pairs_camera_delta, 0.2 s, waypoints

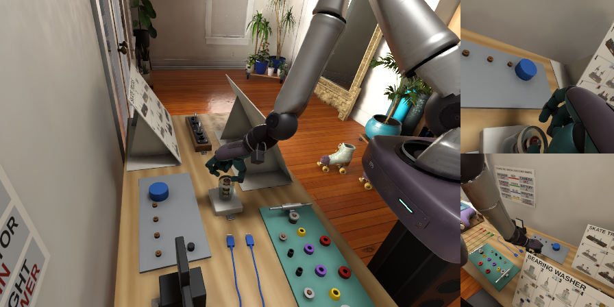R -15 74 710, -11 80 59, -94 -27 19, 19, tips 17 23 107, 17 71 108, 6 43 74, -10 41 65, -21 39 60. Base. Camera 562, 8 -83 -56

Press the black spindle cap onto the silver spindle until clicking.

position x=-44 y=+72 z=-57 rotation rx=+0.0 ry=+0.0 rz=-0.1 grip=+1 thumb thumb_x=+0 thumb_y=+0 thumb_z=+0 index index_x=+0 index_y=+0 index_z=+0 middle middle_x=+0 middle_y=+0 middle_z=-1 ring ring_x=+0 ring_y=-1 ring_z=+0 little little_x=+0 little_y=+0 little_z=+0 | base forward=+0 left=+0 turn_left=+0.0
